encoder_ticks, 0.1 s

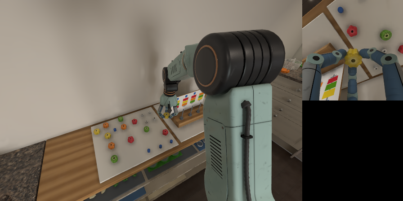R joints 17 19 103 3 53 -48, 454 -137 143, 0 1 -100, 88 48 0, 28, tips 0 -22 146, 20 12 146, -19 10 146. Torso joints 308. Base. Head -27 39. Camera 46 171 662, 69 -35 -63, -45 -89 0
2244,2267,3216,2079,2655,1507,28,0,-22,146,20,12,146,-19,10,146,308,0,0,2048,1741,2496

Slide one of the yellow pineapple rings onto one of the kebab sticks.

2309,2281,3158,2080,2703,1380,14,0,-14,143,9,5,141,-8,5,141,308,0,0,2048,1741,2497
